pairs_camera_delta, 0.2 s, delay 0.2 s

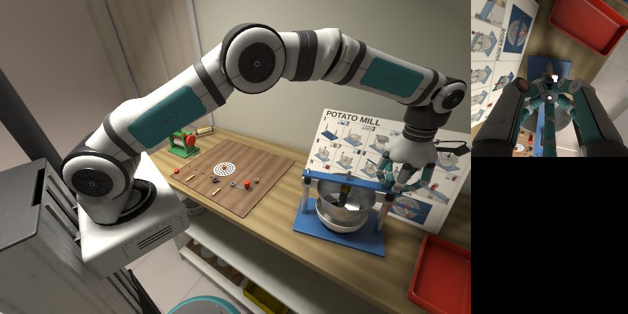R 445 74 584, 9 82 56, -94 26 -22, 23, tips 0 -19 146, 19 -6 145, 12 16 146, -11 15 146, -19 -6 146. Base. Camera 1650, -10 -82 -56

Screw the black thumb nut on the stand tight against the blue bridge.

position x=-1 y=-2 z=-1 rotation rx=-0.7 ry=-5.5 rz=-3.7 grip=+1 thumb thumb_x=+0 thumb_y=-1 thumb_z=+0 index index_x=+1 index_y=+0 index_z=+0 middle middle_x=+1 middle_y=+1 middle_z=+0 ring ring_x=+0 ring_y=+1 ring_z=+0 little little_x=-1 little_y=-1 little_z=+0 | base forward=+0 left=+0 turn_left=+0.0
